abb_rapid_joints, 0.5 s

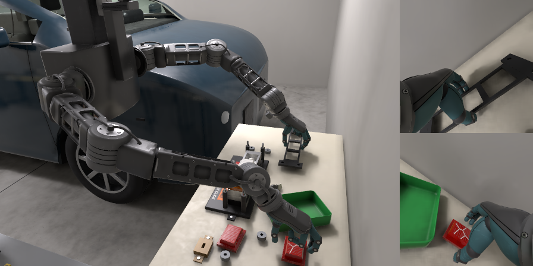R joints 79 32 -98 55 67 -40 37, 760 -273 899, 4 -1 -100, 100 0 4, 75, tips 15 0 124, 24 91 125, 6 90 125, -10 42 61. L joints 91 37 -119 71 67 -36 53, 708 280 887, 0 3 -100, -100 0 0, 53, tips 15 -12 125, 23 -80 125, 6 -80 126, -10 -43 56. Torso joints 370. Base. Camera 770 -866 1517, -36 82 -45, 93 37 -6
T_ROB_R: MoveAbsJ [79.5,31.8,-97.6,54.7,66.8,-40.0,36.7], vmax, fine, tool0;
T_ROB_R: g_MoveTo 75.4;
T_ROB_R: Set_thumb [15.0,0.1,124.3];
T_ROB_R: Set_index [24.0,90.6,125.3];
T_ROB_R: Set_middle [5.9,90.3,125.3];
T_ROB_R: Set_ring [-10.2,41.6,61.5];
T_ROB_L: MoveAbsJ [90.8,37.5,-118.7,70.8,66.6,-36.0,52.9], vmax, fine, tool0;
T_ROB_L: g_MoveTo 53.1;
T_ROB_L: Set_thumb [15.2,-11.6,124.6];
T_ROB_L: Set_index [23.5,-79.7,125.2];
T_ROB_L: Set_middle [6.0,-79.5,125.5];
T_ROB_L: Set_ring [-10.0,-42.8,55.8];
Set_torso [370.3];
Set_base [0.0,0.0,0.0];

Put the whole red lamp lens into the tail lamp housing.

T_ROB_R: MoveAbsJ [84.0,51.5,-101.4,89.6,51.3,-48.8,59.9], vmax, fine, tool0;
T_ROB_R: g_MoveTo 72.4;
T_ROB_R: Set_thumb [15.0,2.6,124.3];
T_ROB_R: Set_index [24.0,90.1,125.3];
T_ROB_R: Set_middle [5.8,91.2,125.3];
T_ROB_R: Set_ring [-10.2,40.5,65.6];
T_ROB_L: MoveAbsJ [90.9,37.5,-118.7,70.9,66.7,-36.1,52.9], vmax, fine, tool0;
T_ROB_L: g_MoveTo 38.2;
T_ROB_L: Set_thumb [15.2,-29.6,122.6];
T_ROB_L: Set_index [22.7,-72.1,124.4];
T_ROB_L: Set_middle [5.6,-70.7,123.6];
T_ROB_L: Set_ring [-10.0,-42.8,55.7];
Set_torso [369.4];
Set_base [-0.2,0.0,0.0];
